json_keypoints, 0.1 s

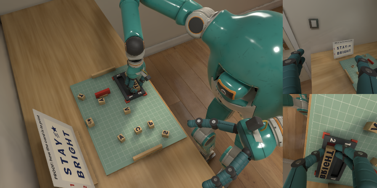R 330 -336 45, 1 -3 -100, 100 5 0, 26, tips 0 -22 146, 12 20 146, -12 22 147. L 519 135 382, 77 -54 -35, -58 -82 0, 126, tips 0 75 145, 12 -74 147, -12 -74 147. Base. Camera 759 251 904, -38 -49 -78, -75 66 -5
{"right": {"points": [329.8, -331.8, 164.6, 307.5, -336.9, 44.5, 353.5, -334.8, 44.7], "thumb": [0.0, -22.2, 145.7], "index": [11.5, 20.0, 146.1], "middle": [-11.5, 21.8, 147.0]}, "left": {"points": [427.4, 200.1, 423.5, 477.3, 75.5, 382.0, 561.5, 194.9, 382.0], "thumb": [0.0, 75.1, 145.4], "index": [11.5, -74.1, 146.5], "middle": [-11.5, -74.1, 146.5]}, "base": [0.0, 0.0, 0.000]}

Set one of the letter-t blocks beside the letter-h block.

{"right": {"points": [329.7, -331.7, 177.0, 301.3, -337.2, 56.9, 359.7, -334.5, 57.2], "thumb": [0.0, -29.2, 145.7], "index": [11.5, 26.3, 146.1], "middle": [-11.5, 26.4, 146.9]}, "left": {"points": [427.2, 200.2, 423.8, 477.1, 75.7, 382.3, 561.3, 195.1, 382.3]}}
